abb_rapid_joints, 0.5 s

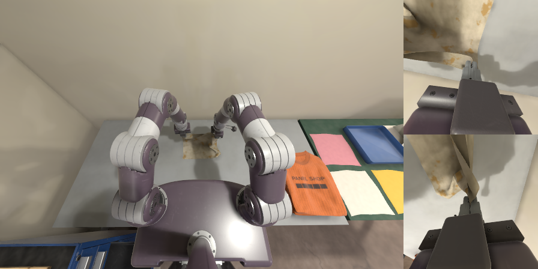R joints -12 38 40 76 -5 19 -74, 491 -102 919, 12 0 -99, 99 1 12, 6. L joints -10 41 32 83 -4 16 -160, 497 116 923, 14 0 -99, -10 100 -2, 2. Torso joints 823. Base. Head 0 57. Camera 13 0 1686, 54 0 -84, 0 -100 0
T_ROB_R: MoveAbsJ [-12.2,38.0,40.4,75.7,-4.7,18.9,-74.2], vmax, fine, tool0;
T_ROB_R: g_MoveTo 6.2;
T_ROB_L: MoveAbsJ [-10.1,41.4,31.7,82.6,-4.5,16.1,-160.1], vmax, fine, tool0;
T_ROB_L: g_MoveTo 2.5;
Set_torso [823.3];
Set_base [0.0,0.0,0.0];
Set_head [0.0,57.3];

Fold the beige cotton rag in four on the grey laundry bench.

T_ROB_R: MoveAbsJ [-11.4,49.0,36.6,65.3,-5.6,19.6,-74.5], vmax, fine, tool0;
T_ROB_R: g_MoveTo 4.6;
T_ROB_L: MoveAbsJ [-9.4,51.6,28.5,72.2,-6.0,17.4,-159.6], vmax, fine, tool0;
T_ROB_L: g_MoveTo 4.4;
